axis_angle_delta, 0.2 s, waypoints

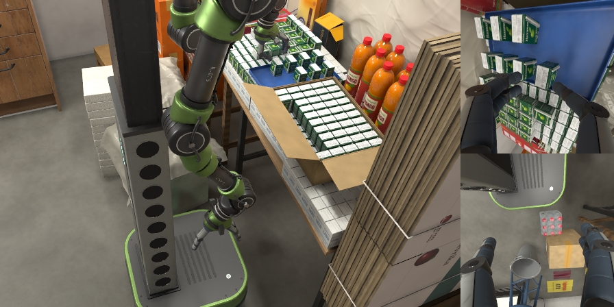R 57 -221 700, 0 0 -100, 100 0 0, 126, tips 0 -75 146, 12 74 147, -12 74 147. L 464 323 1001, 48 2 -88, -88 -5 -48, 47, tips 0 33 145, 12 -32 147, -12 -32 147. Base. Camera -231 -987 1976, 26 64 -72, 94 -33 5

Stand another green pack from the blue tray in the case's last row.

right position: 0.0 0.0 0.0; index: 0.0 0.0 0.0; middle: 0.0 0.0 0.0
left position: 0.1 0.2 -0.1; rotation: 0.07 0.19 -0.98 1.2; gripper: 4.8; thumb: 0.0 0.0 0.0; index: 0.0 0.0 0.0; middle: 0.0 -0.1 0.0
base: 0.0 0.0 0.0
